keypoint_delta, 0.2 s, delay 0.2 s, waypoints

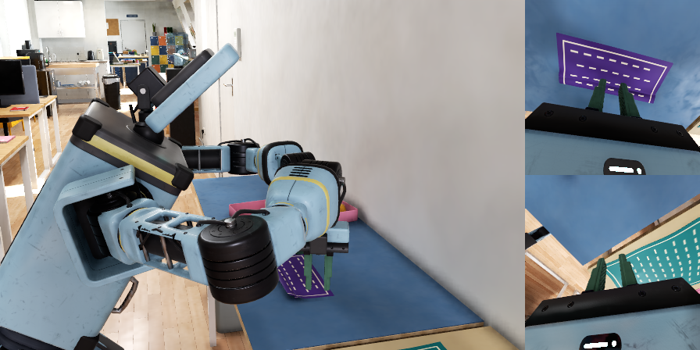R 102 462 911, 0 100 -1, 99 0 -12, 24. L 83 513 1205, 0 100 -1, 21 -1 -98, 24. Base. Camera 589, 0 26 97, 100 1 0

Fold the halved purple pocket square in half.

R500500500 L499502500510500461493501540 B500500500
